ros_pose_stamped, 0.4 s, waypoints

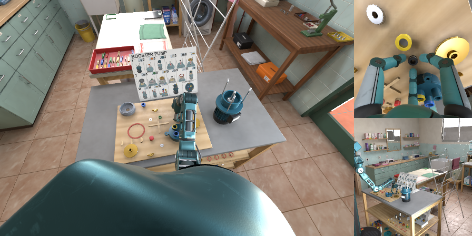R 479 283 36, 0 0 -100, -46 -89 0, 36, tips 0 -26 152, 22 13 153, -23 13 152. Base. Head 34 57. Camera 88 39 737, 45 31 -84, 56 -83 0
pose: {position: {x: 0.4795, y: 0.2834, z: 0.0357}, orientation: {x: -0.971, y: 0.237, z: -0.001, w: 0.000}}
gripper: {position: 0.0356}
thumb: {thumb_x: 0.0000, thumb_y: -0.0264, thumb_z: 0.1524}
index: {index_x: 0.0223, index_y: 0.0129, index_z: 0.1527}
middle: {middle_x: -0.0226, middle_y: 0.0131, middle_z: 0.1524}
base: {forward: 0.0000, left: 0.0000, turn_left: 0.000}
head: {pan: 0.600, tilt: 0.999}

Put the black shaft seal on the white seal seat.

pose: {position: {x: 0.4795, y: 0.2835, z: 0.0266}, orientation: {x: -0.971, y: 0.240, z: -0.002, w: 0.001}}
gripper: {position: 0.0359}
thumb: {thumb_x: 0.0000, thumb_y: -0.0249, thumb_z: 0.1524}
index: {index_x: 0.0214, index_y: 0.0122, index_z: 0.1527}
middle: {middle_x: -0.0216, middle_y: 0.0127, middle_z: 0.1523}
base: {forward: 0.0002, left: 0.0000, turn_left: 0.000}
head: {pan: 0.595, tilt: 0.999}
